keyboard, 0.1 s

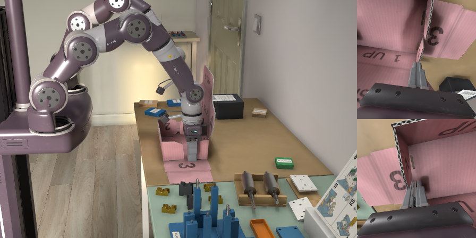R 49 631 1360, 1 100 0, -10 0 99, 6. L 59 559 1572, 31 95 3, -8 0 100, 0. Base. Camera 646, 0 34 94, 100 -1 0

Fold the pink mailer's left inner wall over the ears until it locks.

R> f2 x3 L> a4 r8 w3
